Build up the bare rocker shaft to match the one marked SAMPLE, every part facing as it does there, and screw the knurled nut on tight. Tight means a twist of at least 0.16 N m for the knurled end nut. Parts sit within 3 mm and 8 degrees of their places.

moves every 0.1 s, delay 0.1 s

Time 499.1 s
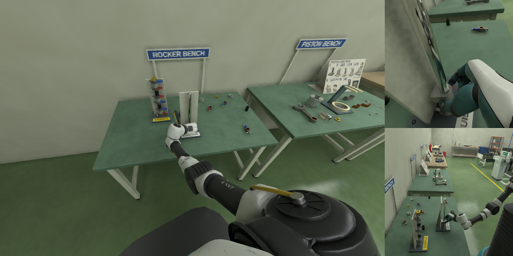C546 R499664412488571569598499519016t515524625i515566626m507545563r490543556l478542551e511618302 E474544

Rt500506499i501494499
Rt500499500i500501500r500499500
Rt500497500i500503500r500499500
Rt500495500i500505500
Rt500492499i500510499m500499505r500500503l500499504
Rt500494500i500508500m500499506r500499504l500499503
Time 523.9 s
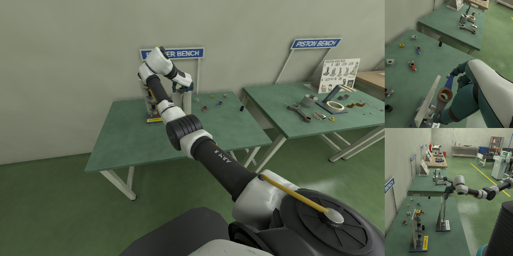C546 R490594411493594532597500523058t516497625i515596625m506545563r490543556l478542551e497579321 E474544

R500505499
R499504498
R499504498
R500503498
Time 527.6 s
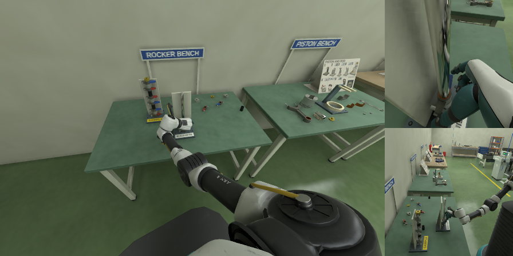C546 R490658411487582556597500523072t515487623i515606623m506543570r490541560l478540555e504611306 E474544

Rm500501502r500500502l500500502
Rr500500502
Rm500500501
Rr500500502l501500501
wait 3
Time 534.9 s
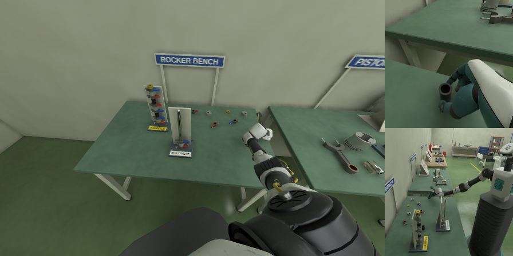C546 R623673407503582557600500494022t515521624i515573625m506543574r490540566l478539559e574614305 E474544

hold
hold
hold
hold
R499497498
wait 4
R499498499t500505500i500497500
hold
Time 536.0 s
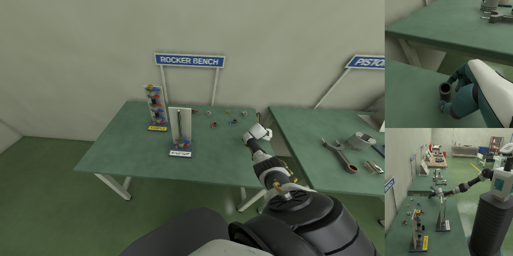C546 R623673407503582557600500494022t515521624i515573625m506543574r490540566l478540559e574614305 E474544

hold
Rt500503500i500497500
Rt500503500i500497500
hold
Rt500503500i499497500
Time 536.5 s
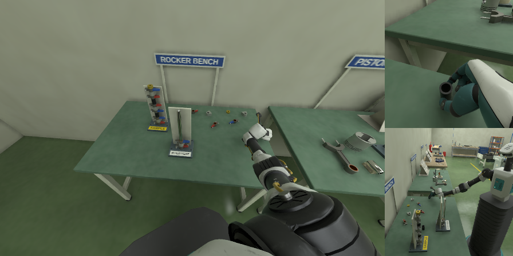C546 R623673407503582557600500494015t515527624i516569625m506543574r490540566l478540559e574614305 E474544

Rt500503500i499497500
Rt500498500i500496500
Rt500504499i501496499r500500499
Rt501512497i502489497m500500497r500500497l501500498
Rt502521494i503483495
Rt502521493i503482494m500500497r500500497l501500497
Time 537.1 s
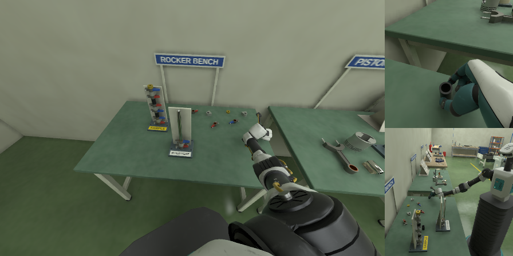C546 R623673407503582557600500494012t515528624i516566625m506543574r490540565l479540559e574614305 E474544

R499497499i502481494m500500497r500500497
Rm500500497r500500497l500500498
Rt502519494i502480493m500500497r500500497l500500498
Rm500500497r500500497l500500498
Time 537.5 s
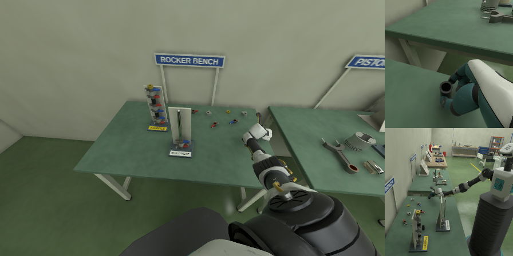C546 R623673407503582557600500494010t515530624i515566625m506544569r490540561l479540555e573614306 E474544

R499496498
R499489498m500500497r500501497l500501498
R498481499500500499500
R488473503500499499500m500500497l500501498
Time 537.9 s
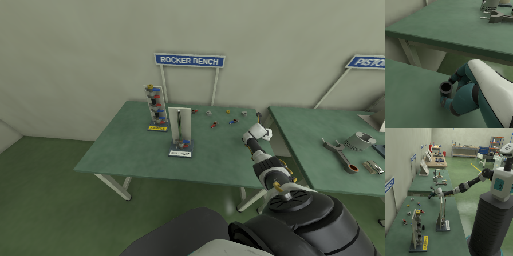C546 R623672407503582557600500494010t515530624i516566625m506544566r490540559l479540553e574614305 E474544

R474469508501498498500
R458468513503498497500m500501498r500501499l500501499
R447470515504498496500
R442469516505498496500
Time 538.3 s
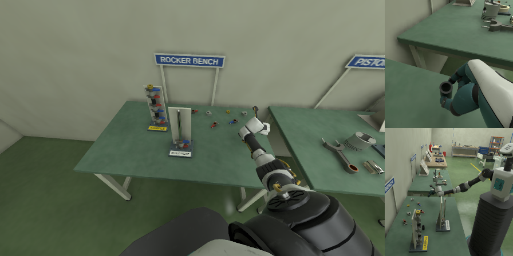C546 R610660411505580559600497496010t515530624i516566625m506544563r490541557l478541551e573616303 E474544

R443467515505499495500m500501500r499501499
R444465512505501495500
R446464509505502496500
R452466506504502497500
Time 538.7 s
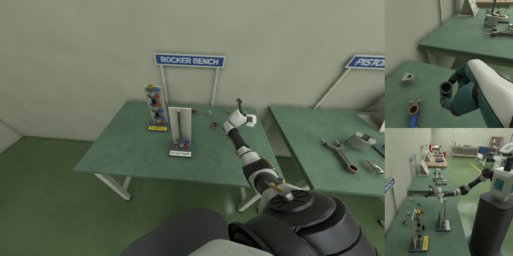C546 R590648416509576564600491496011t515530624i516566625m506545563r490542556l478542551e563619306 E474544

R461472503502502497500
R473479500501502497500
R484487499500502498500
R492492499
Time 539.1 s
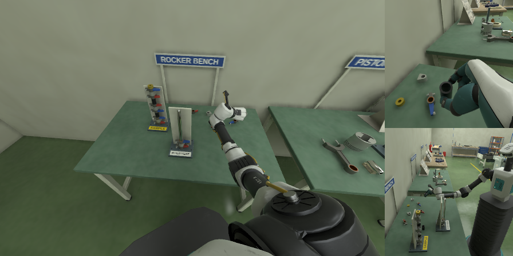C546 R573636418515573566599486493011t515530624i516566625m506545563r490542556l478542551e550619310 E474544

hold
hold
hold
Rt503520494r500501500
hold
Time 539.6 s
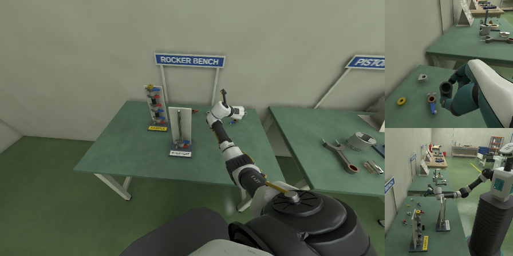C546 R572636418516573566599486492011t515530624i516566625m506545563r490542556l478542551e549618310 E474544

B496506500
B490516499
R498495496501500500500 B482527499
B476536498
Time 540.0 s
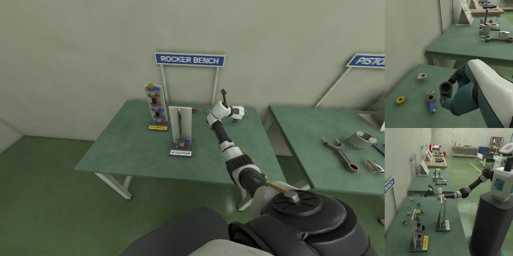C547 R571636417516574566599486492011t515530624i516566625m506545563r490543556l478542551e547619305 E474544

B472542498
B470546497
R501500500 B470545498
B473541498
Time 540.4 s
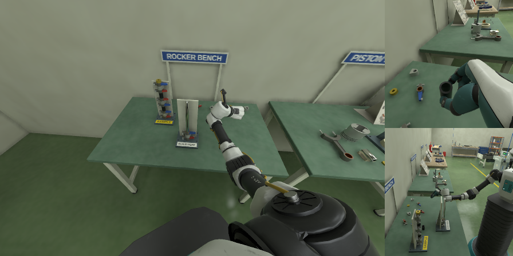C546 R572635418516573566599486492011t515530624i516566625m506545563r490543556l478542551e548619308 E474544

B477535498
B483526499
B491514499
hold
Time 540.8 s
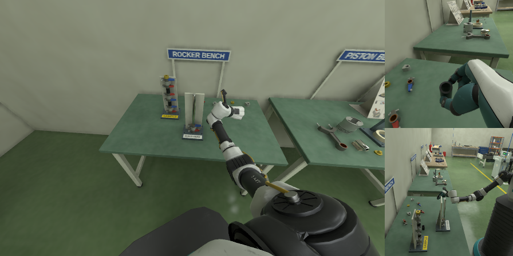C546 R573635419516573567599486492011t515530624i516566625m506545563r490543556l478542551e550618311 E474544

hold
hold
hold
hold
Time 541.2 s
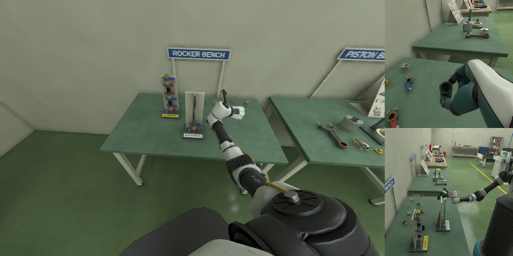C547 R572636418516573566599486492011t515530624i516566625m506545563r490543556l478542551e549618309 E474544

hold
hold
hold
hold
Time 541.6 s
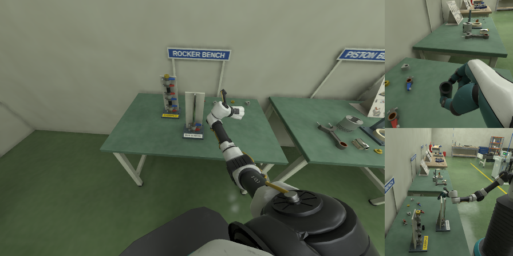C546 R572636418516573566599486492011t515530624i516566625m506545563r490543556l478542551e550619310 E474544

hold
R492494498
R484489498499500501500t504520494i502481494
R474481497498501501500
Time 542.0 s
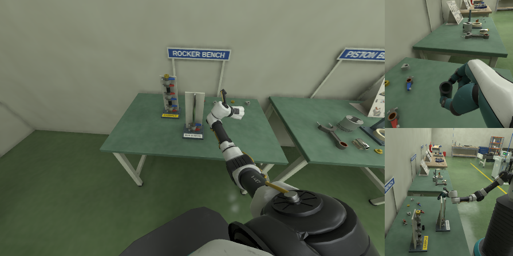C546 R570635418515573566599487492011t515530624i516566625m506545563r490543556l478542551e547618310 E474544

R467472495498502501500
R459464490497503502500
R457458486496503503500
R455454484495503504500t500519493
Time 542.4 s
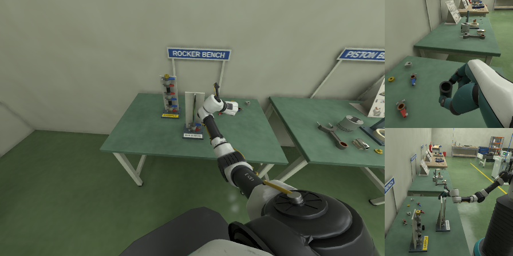C546 R556623415515576563599489489010t518530624i515566625m506545563r490543556l478542551e536615313 E474544

R455454484494502505500
R453455485495502506500
R451457488496501506500
R450459492497499505500
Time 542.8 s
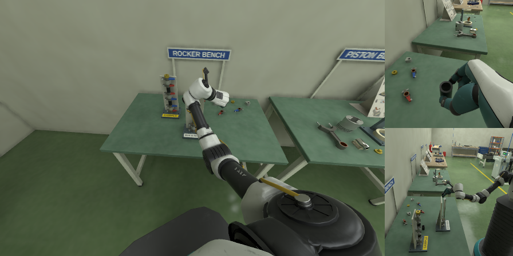C546 R540608410512581557599494487010t516530624i515566625m506545563r490543556l478542551e525609317 E474544

R451463496498498504500
R454469500499497503500
R458474503501497502500
R464480504502497500500
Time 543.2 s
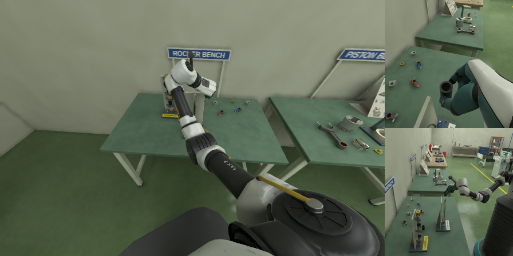C546 R520594408506583555599500489010t516530624i515566625m506545563r490543556l478542551e510598320 E474544

R471486504502497500500
R479494504
R487498502502498500500
R493500500
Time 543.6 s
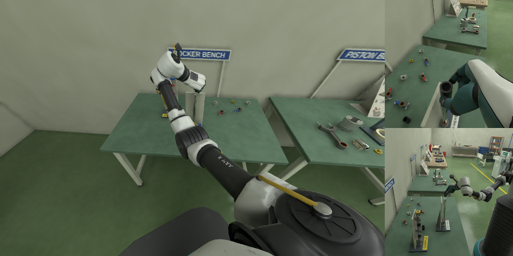C546 R507588411504582557600500493010t516530624i515566625m506545563r490543556l478542551e502590320 E474544

R497499499
Rt500519493i504480493
hold
hold
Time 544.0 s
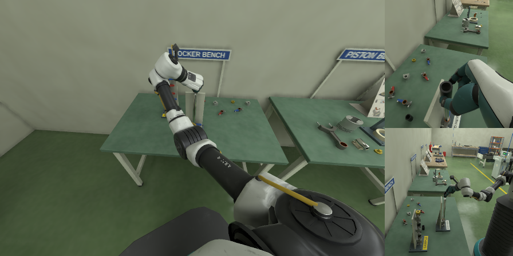C546 R506589411503582558600500494010t516530624i515566625m506545563r490543556l478542551e501590319 E474544

hold
hold
R500498498
hold
